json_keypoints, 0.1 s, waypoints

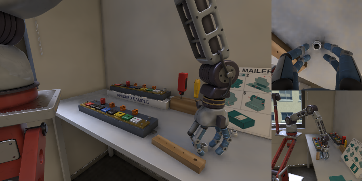R 32 -562 24, 0 -1 -100, -36 -93 1, 39, tips 18 -28 146, 18 27 147, -18 27 147, -18 -27 147. Camera -221 -188 324, 88 -39 -25, -41 -91 -1
{"arm": {"points": [31.9, -560.5, 143.6, 42.7, -534.6, 23.3, 21.3, -589.4, 24.0], "thumb": [18.3, -27.5, 146.4], "index": [18.4, 27.4, 146.7], "middle": [-18.4, 27.3, 146.6], "ring": [-18.4, -27.3, 146.7]}}

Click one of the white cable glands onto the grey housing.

{"arm": {"points": [31.7, -560.8, 137.6, 42.7, -535.6, 17.4, 21.4, -588.4, 17.9], "thumb": [18.3, -26.5, 146.4], "index": [18.4, 25.4, 146.7], "middle": [-18.4, 25.3, 146.6], "ring": [-18.4, -25.3, 146.7]}}
